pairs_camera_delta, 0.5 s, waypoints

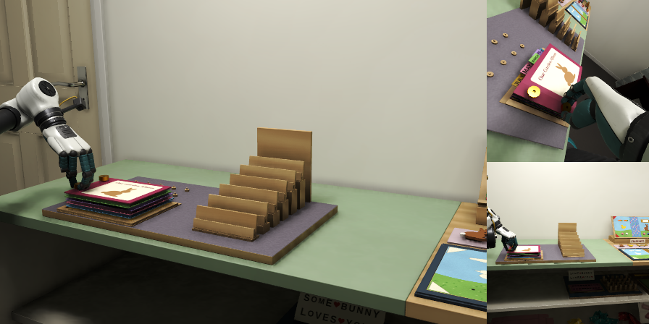R -379 48 1243, 2 97 23, 81 12 -57, 13, tips 11 32 123, 24 59 125, 6 62 125, -10 42 57, -22 42 51. Base. Camera 400, -1 -97 -23

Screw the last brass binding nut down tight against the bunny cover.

position x=+0 y=+0 z=+0 rotation rx=-0.1 ry=-1.9 rz=-0.4 grip=-13 thumb thumb_x=+1 thumb_y=+0 thumb_z=+0 index index_x=+0 index_y=+0 index_z=+0 middle middle_x=+0 middle_y=-1 middle_z=-1 ring ring_x=+0 ring_y=+0 ring_z=+0 little little_x=+0 little_y=+0 little_z=-1 | base forward=+0 left=+0 turn_left=+0.0
